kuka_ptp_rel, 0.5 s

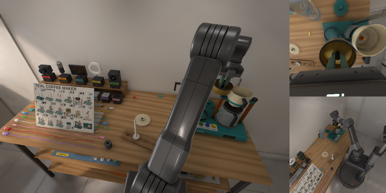R joints 25 45 51 0 84 -20, 599 -318 333, 0 1 -100, -8 -100 -1, 13. Torso joints 529. Base. Camera -84 11 780, 76 12 -64, 15 -99 0

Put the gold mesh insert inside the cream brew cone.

PTP_REL {A1 7.72, A2 10.33, A3 -20.69, A4 -0.01, A5 10.52, A6 -6.84}
GRIP(0.0)
